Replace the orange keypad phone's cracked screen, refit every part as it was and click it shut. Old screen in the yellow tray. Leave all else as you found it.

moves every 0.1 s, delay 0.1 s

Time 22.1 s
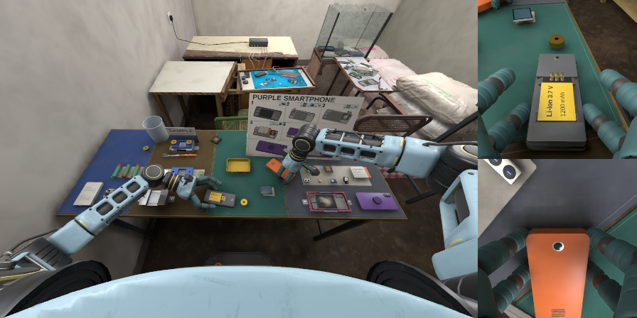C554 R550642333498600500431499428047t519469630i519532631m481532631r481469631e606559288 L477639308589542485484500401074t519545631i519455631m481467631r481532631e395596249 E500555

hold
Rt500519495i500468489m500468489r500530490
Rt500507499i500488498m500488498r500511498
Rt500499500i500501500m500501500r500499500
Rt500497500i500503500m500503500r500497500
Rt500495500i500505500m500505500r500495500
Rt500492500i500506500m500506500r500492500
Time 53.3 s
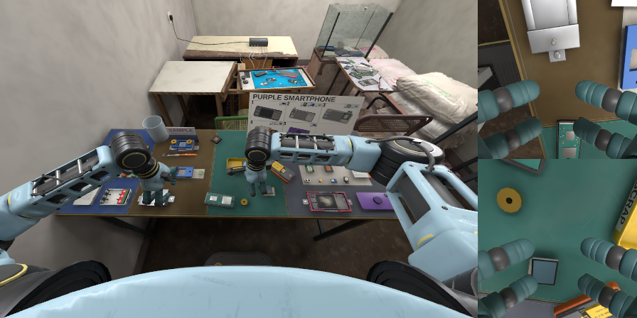C554 R512631317500600501481499598031t519477610i519524610m481524611r481476610e587567299 L440623306500600500515500599026t519521609i519479609m481479609r481521609e382573256 E500555

R466500476499519500500r500496501e472508507
R466501476500518500500e470506507
R468506477500518500500e471510504
R471512479500516501500e473513501
R479517484500512501500
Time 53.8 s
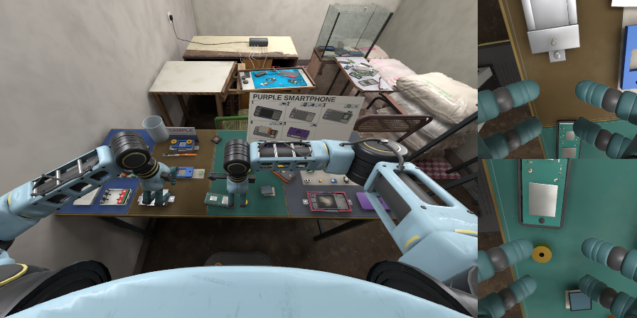C554 R499632308501600500506500600035t519474610i519526610m481526610r481474611e575570301 L440623306500600500515500599026t519521609i519479609m481479609r481521609e382573256 E500555

R487517490500507501500
R494513495
hold
hold
hold
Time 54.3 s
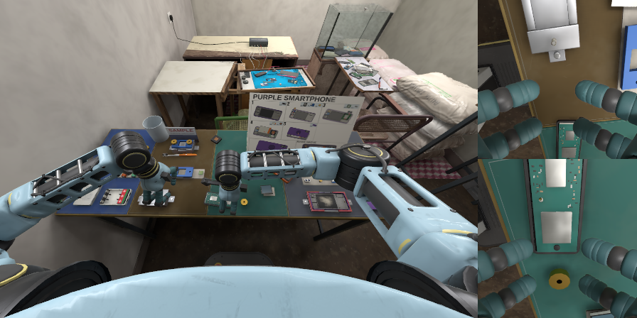C554 R494638305500600500514500599036t519474610i519526610m481526610r481474611e570575300 L440623306500600500515500599026t519521609i519479609m481479609r481521609e382573256 E500555

hold
R502509499
R503518499
R503523499
R503521499
hold
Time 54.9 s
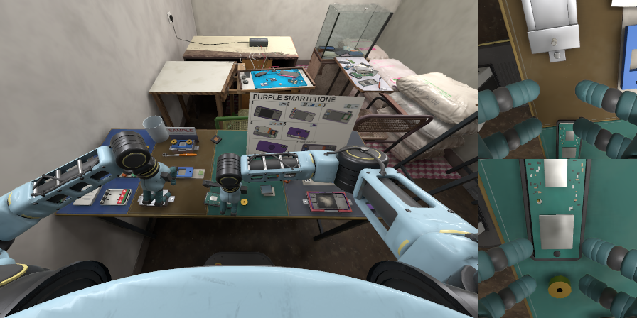C554 R494642305500600500514500599036t519474610i519526610m481526610r481474611e570577300 L440623306500600500515500599026t519521609i519479609m481479609r481521609e382573256 E500555

hold
R501502499
hold
hold
hold
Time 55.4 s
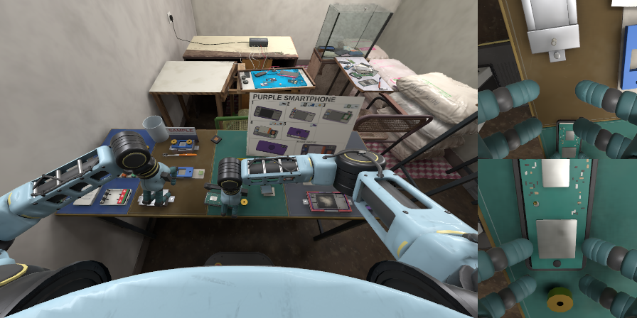C554 R495646305500600500514500599035t519474610i519526610m481526610r481474611e570578299 L440623306500600500515500599026t519521609i519479609m481479609r481521609e382573256 E500555

Rt500504499i500496499m500496499r500503499
hold
Rr500503498
Rm500498499r500503499
Rt500502499i500498499m500498499r500500499
Rt500504498i500495498m500495498r500502499
Rt500505497i500492496m500493496r500504497
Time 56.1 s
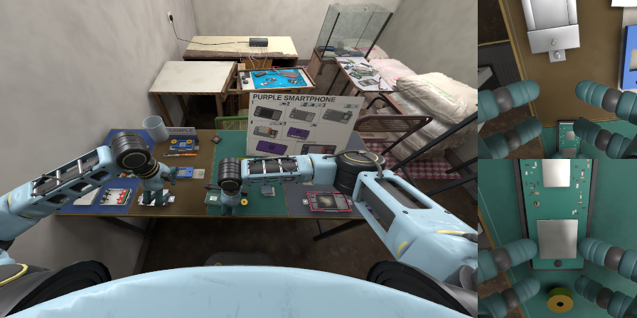C554 R495646305500600500514500599030t519477610i519523610m481522609r481477609e570578299 L440623306500600500515500599026t519521609i519479609m481479609r481521609e382573256 E500555

Rm500494497r500504498
Rt500504498i500493497m500498499
Rt500503499i500494498m500501501r500500501
Rt500502499i500495498m500503502r500498501
Ri500496498r500497501
Rt500502499m500503501
